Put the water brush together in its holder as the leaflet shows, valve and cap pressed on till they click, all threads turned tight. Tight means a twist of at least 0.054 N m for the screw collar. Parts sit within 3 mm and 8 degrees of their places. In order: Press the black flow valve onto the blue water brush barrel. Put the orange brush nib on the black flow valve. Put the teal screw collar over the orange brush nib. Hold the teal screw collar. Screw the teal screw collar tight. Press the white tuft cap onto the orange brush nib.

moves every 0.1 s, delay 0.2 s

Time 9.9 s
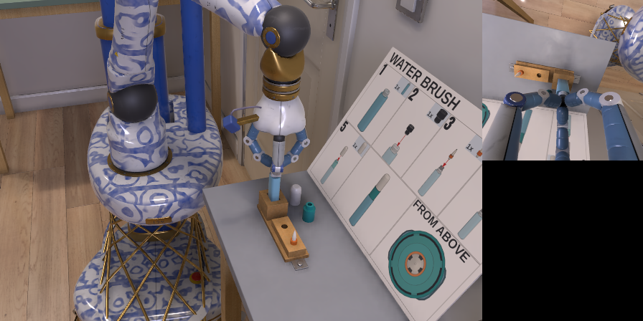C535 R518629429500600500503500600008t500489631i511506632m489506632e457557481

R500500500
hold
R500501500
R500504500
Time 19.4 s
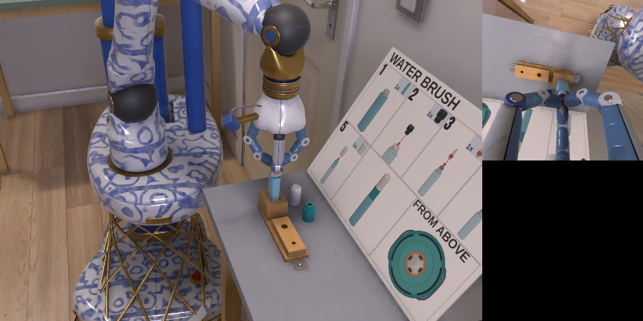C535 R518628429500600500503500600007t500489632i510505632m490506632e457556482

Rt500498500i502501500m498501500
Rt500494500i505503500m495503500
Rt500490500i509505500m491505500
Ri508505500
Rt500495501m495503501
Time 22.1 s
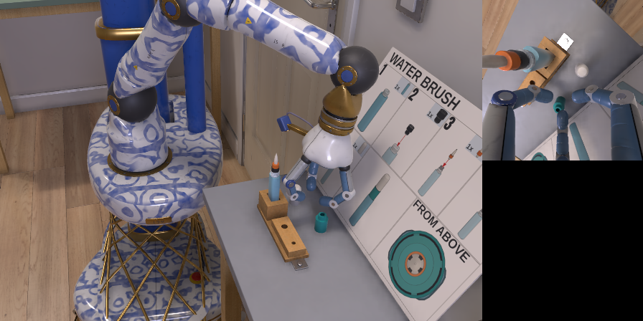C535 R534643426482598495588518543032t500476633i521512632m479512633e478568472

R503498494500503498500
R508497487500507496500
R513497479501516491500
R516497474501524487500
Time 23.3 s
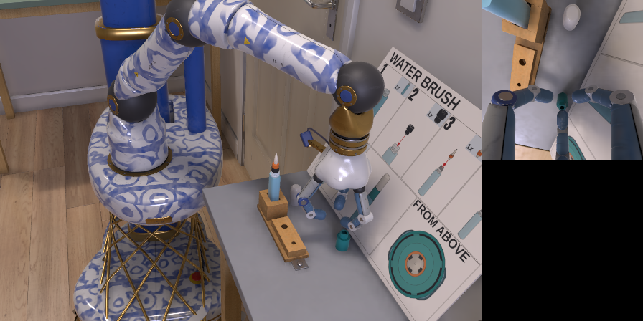C535 R543643413499600500599501510032t500476633i521512632m479512633e480574464

R503497495500495500500
R506495489500490500500
R508498487500487500500
R509502488500486500500
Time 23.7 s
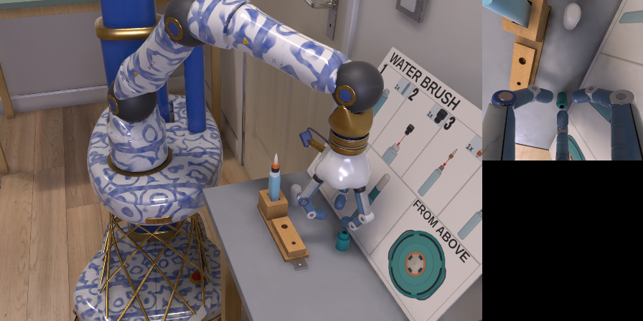C535 R544642412500600500599500513032t500476633i521512632m479512633e481575463

R505504492500491500500
R501503497
R500500500
hold
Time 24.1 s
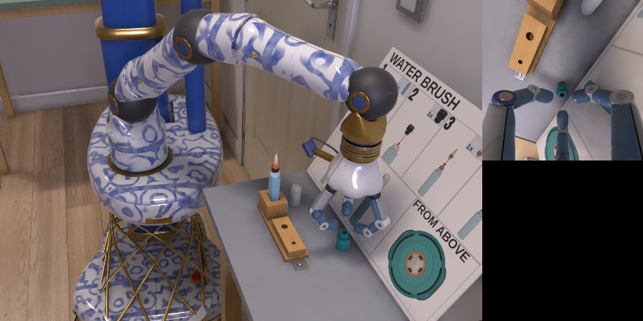C535 R547643407500600501595500530032t500476633i521512632m479512633e484581459

R500500500
hold
R500501500
R500505500
R500510500
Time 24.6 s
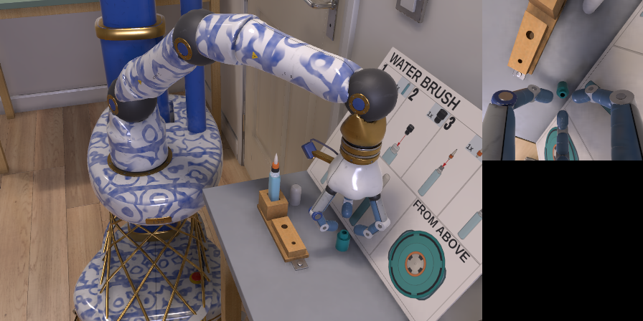C535 R547643407500600500595500530032t500476633i521512632m479512633e484581459

R500514500
R499514500
R499512500
R500510501
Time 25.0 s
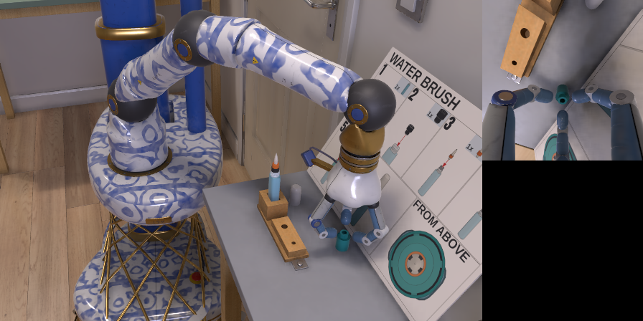C535 R547648407500600500595500530032t500476633i521512632m479512633e484581458

R500507501
R500503500500499500500
hold
hold
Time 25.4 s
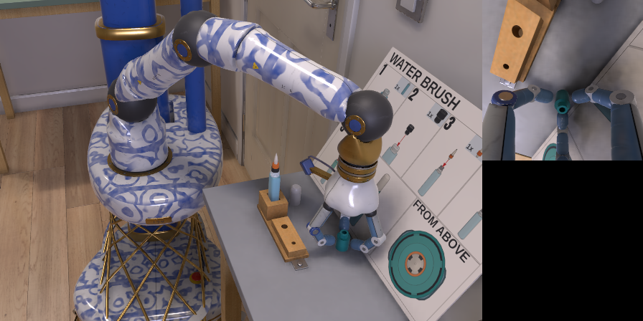C535 R547652408500600500595500531032t500476633i521512632m479512633e484581458

R500500500
hold
Rt500504500i498499501m503499500
Rt500506500i496498501m504497500
Rt500506500i496498500m504497500
Rt500504500i495497500m504497500
Rt500503500i495497500m505498500
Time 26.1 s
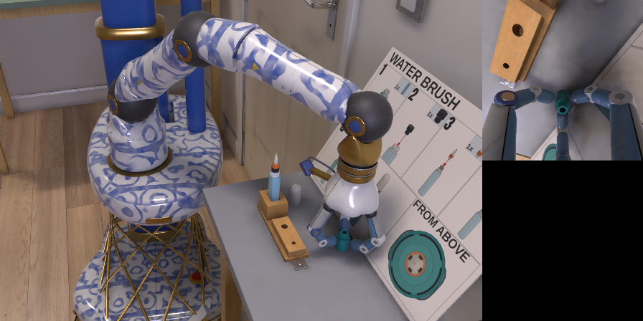C535 R547652407500600500595500531027t500479633i520511633m481511633e484581458

Rt500503500m505498500
Rt500500499i497499498m503499498
Rt500503497i493497495m506496495
Rt500506495i490494492m510494492
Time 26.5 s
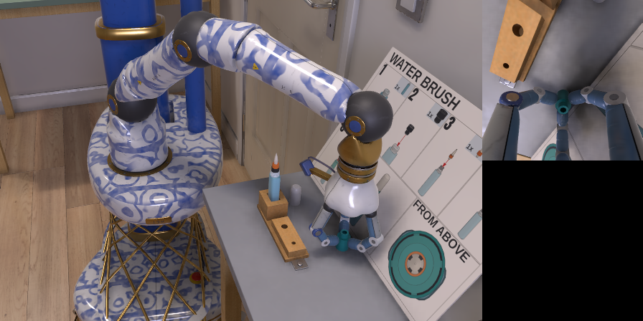C535 R547652407500600500595500531019t500483633i516509634m485509634e484581458

Rt500507495i490494492
R500498500
R500492500i490496494
R499483501500498500500
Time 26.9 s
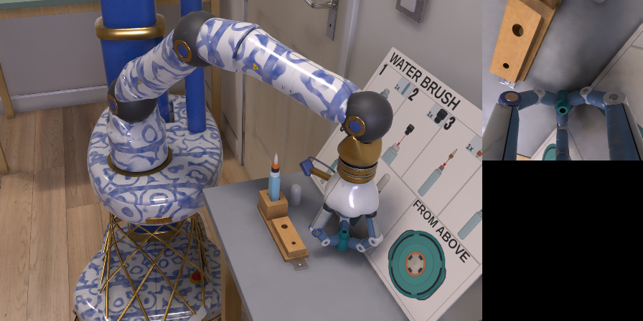C535 R547652407500600500595500531017t500483632i515508632m486508632e484581458

R493472505500489500500
R487463510500479500500
R481459514500468500500
R478461516500459500500
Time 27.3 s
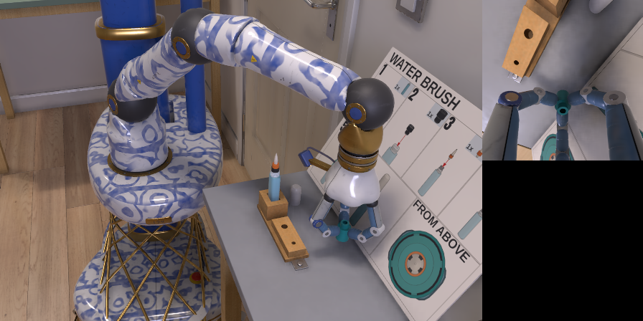C535 R546645408500600500593500538017t500484632i515508632m486508632e483579459

R477464517501453501500
R477468517501451501500e480482515
R477471517501450501500
R476471518501451500500
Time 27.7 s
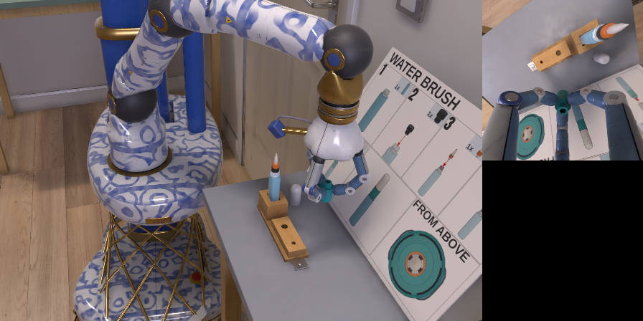C535 R537628415501600500557500582017t500484632i515508632m486508632e473569465

R472473520501454500500
R470478521500460500500
R474492518500470501500
R482507513501480501500
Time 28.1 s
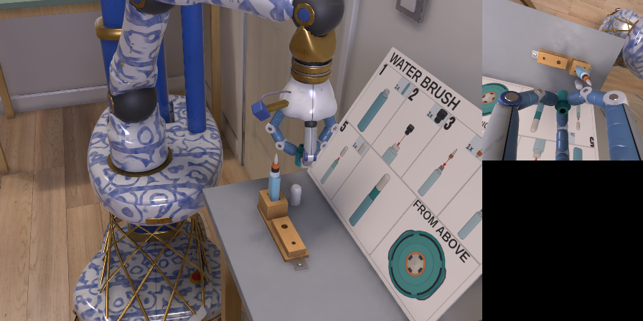C535 R526616423501600500488500599017t500484632i515508632m486508632e462561473

R490516507501488501500
R496518503500492500500
R500513501
R500506500
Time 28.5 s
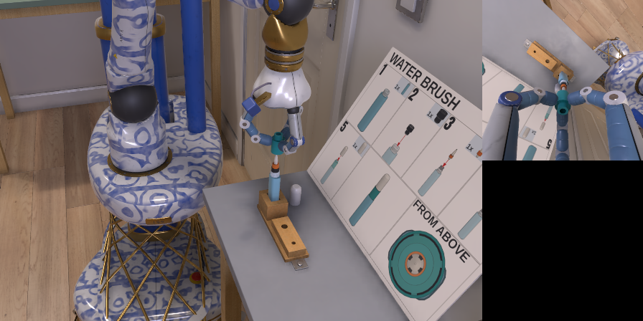C535 R518617429500600500455500589017t500484632i515508632m486508632e455557480

hold
hold
R500500500t500506497i491495494m509494493
hold
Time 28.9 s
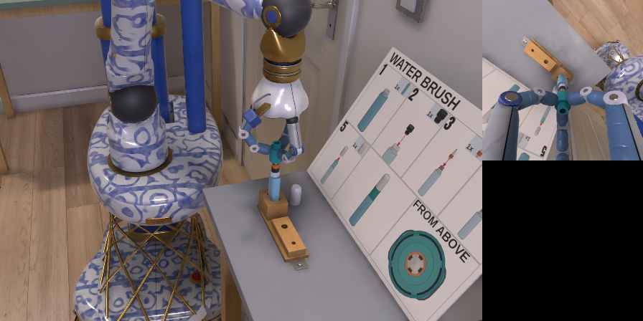C535 R518620429500600500452500588017t500484632i515508632m486508632e455557480

R500501500
R500505500
R500509501
R500510500
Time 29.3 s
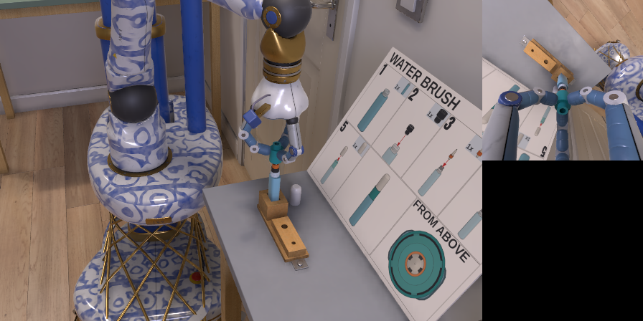C535 R518621429500600500452500588017t500483632i515508632m486508632e455557480

R500510500500502500500
R500508500500511500500
R500505500500522500500
R500503500500537500500
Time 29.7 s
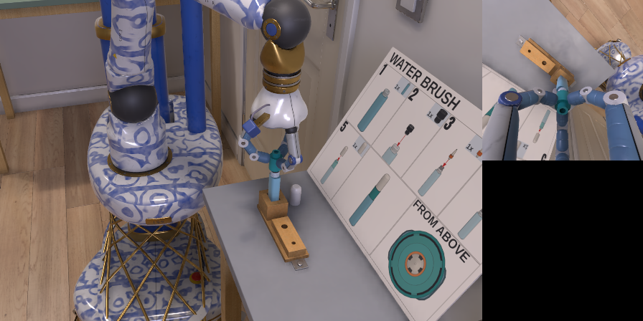C535 R518626429500600500455500589017t500483632i515508632m486508632e455557480

R500502500500548500500
R500501500500552500500
R500502499500553500500
R500502500500553500500
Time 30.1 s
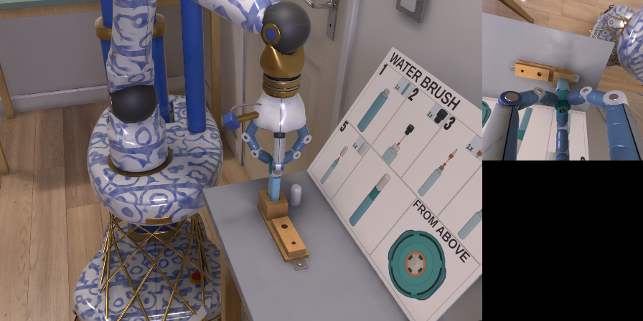C535 R518627429500600500513500599017t500483632i515508632m486508632e456557481

R500501500500553500500
R500501500500553501500
R499501499500553501500
R499501500500553500500
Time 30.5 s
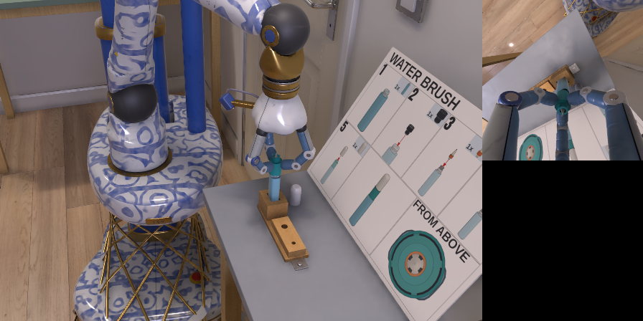C535 R518627429500600500580500560017t500483632i515508632m486508632e457557482

R500501500499553500500
R500501500500553500500m508493494
R499500500500553500500
R499500500500553500500
